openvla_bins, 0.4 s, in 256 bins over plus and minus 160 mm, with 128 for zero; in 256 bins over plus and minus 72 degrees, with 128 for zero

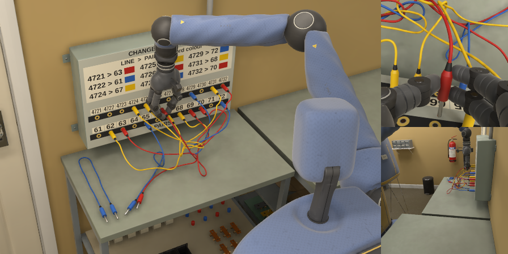R -92 -58 1911, -5 78 62, -83 31 -45, 8, tips 0 -15 176, 15 17 178, -15 15 177. Base. Camera 1312, 3 -80 -60

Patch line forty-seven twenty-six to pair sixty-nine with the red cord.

125 122 135 128 129 128 0 128 128 128 128 128 128 128 128 128 128 128 128
